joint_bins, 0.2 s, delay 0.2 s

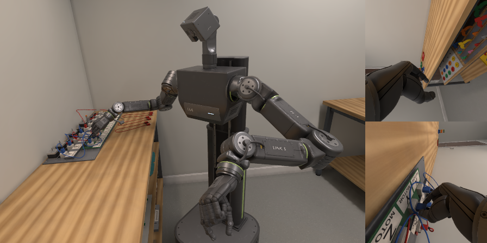R joints -42 41 50 107 83 -39 -85, 363 -584 50, 51 -52 -68, 78 61 12, 5, tips 13 28 104, 14 53 105, 5 38 53, -8 36 47, -18 35 43. L joints 26 60 -24 116 24 -65 1, 563 369 135, 40 54 -74, -88 46 -13, 14, tips 13 -20 105, 13 -58 105, 6 -37 62, -8 -34 56, -18 -33 50. Torso joints 686. Base. Camera 864 551 526, -69 -63 -36, -65 76 -6

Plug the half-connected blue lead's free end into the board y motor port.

116 121 141 149 121 122 142 29 128 126 128 128 129 128 128 128 128 128 128 128 128 128 128 153 121 105 130 152 112 140 41 128 128 128 128 128 128 128 128 128 129 128 128 128 128 128 128 128 128 128
